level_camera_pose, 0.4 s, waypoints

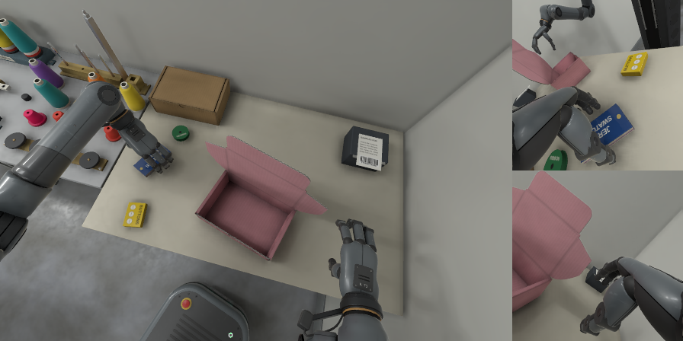R 215 536 46, 12 90 41, 25 -43 87, 75, tips 17 1 124, 28 92 125, 6 93 125, -17 93 121. L -299 672 315, 0 100 0, -78 0 62, 79, tips 17 1 124, 28 -94 125, 6 -95 125, -17 -94 121. Base. Camera 695, 5 92 39, 100 -5 0
R554634261512590541525457587075t500500500i500500500m500500500r500500500 L425668329500600500422500562079t500500500i500500500m500500500r500500500 B500500500

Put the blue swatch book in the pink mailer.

R554634261512590541525457587064t500506500i500497500m500498500r500498500 L425670329500600500422500563064t501487501i500505500m500505500r500501500
